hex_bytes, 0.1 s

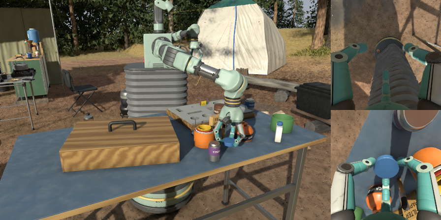R 251 417 848, 0 100 0, -53 0 85, 48, tips 0 -32 146, 29 17 146, -27 15 146. L 236 221 1980, 0 100 1, 96 0 -28, 85, tips 0 51 147, 44 -26 146, -44 -25 147. Base. Camera 462, -1 32 95, 100 2 0

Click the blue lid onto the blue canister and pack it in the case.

8007FF79F800800800C4880080080080080080080080080080080080080080080064F800800800800800800800800800800800800
